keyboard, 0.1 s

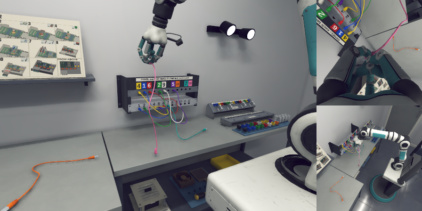R -39 15 754, -26 92 29, -85 -8 -52, 8, tips 0 -6 141, -14 5 115, 6 11 138, -7 16 141, 20 7 90. Base. Camera 1308, 0 27 96, 100 -2 0

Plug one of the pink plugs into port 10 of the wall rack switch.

> d21 r11 w7 i1 l1 x8
